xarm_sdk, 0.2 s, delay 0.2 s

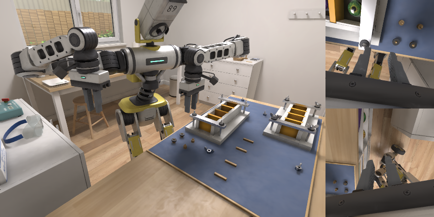R 330 -350 201, 0 0 -100, -78 -62 0, 22. L 363 22 129, 0 0 -100, 28 -96 0, 35. Base. Camera 904 -432 452, -78 46 -42, 50 86 1
right.set_servo_cartesian([329.9, -349.9, 201.1, -179.9, 0.0, -51.4])
right.set_gripper_position(168)
left.set_servo_cartesian([362.8, 21.8, 128.6, -179.9, 0.0, 16.4])
left.set_gripper_position(268)
base.move(0.0, 0.0, 0.0)

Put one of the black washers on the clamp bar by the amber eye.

right.set_servo_cartesian([330.0, -349.9, 201.0, -179.9, 0.1, -51.4])
left.set_servo_cartesian([376.8, -22.8, 61.2, -179.9, 0.0, 16.4])
